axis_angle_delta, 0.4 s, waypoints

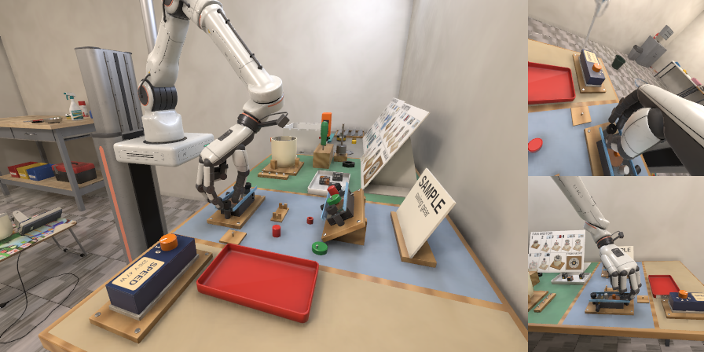R 487 -291 67, 0 0 -100, -72 -70 0, 23, tips 21 44 176, 34 91 178, 9 86 176, -14 57 92, -30 55 83. Base. Camera 775 -805 340, -31 89 -34, 95 32 -3

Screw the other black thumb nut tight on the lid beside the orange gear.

position: 0.1 -0.2 0.1; rotation: 0.01 0.01 1.00 10.4; gripper: 3.5; thumb: 0.1 -0.4 0.1; index: 0.0 0.0 0.0; middle: 0.1 1.3 0.4; ring: 0.0 0.0 0.1; little: 0.0 0.0 0.2
base: 0.0 0.0 0.0
